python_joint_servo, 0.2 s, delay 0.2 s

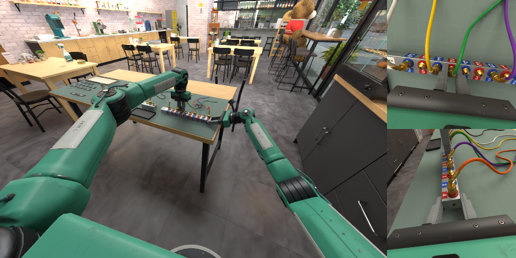R joints 57 4 -36 57 -91 65 -61, 767 90 20, 12 92 -38, 99 -13 0, 35. L joints 93 24 -91 46 -89 92 11, 798 279 49, 0 1 -100, -18 -98 -1, 15. Torso joints 477. Camera 139 23 475, 74 20 -64, 26 -97 0
right.servo_j([0.990, 0.064, -0.632, 0.991, -1.589, 1.127, -1.059])
right.gripper.move(0.035)
left.servo_j([1.616, 0.424, -1.589, 0.805, -1.549, 1.599, 0.201])
left.gripper.move(0.015)
torso.move(0.477)

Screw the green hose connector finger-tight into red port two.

right.servo_j([0.992, 0.062, -0.632, 0.985, -1.587, 1.130, -1.063])
right.gripper.move(0.024)
left.servo_j([1.613, 0.421, -1.580, 0.801, -1.553, 1.605, -0.585])
left.gripper.move(0.025)
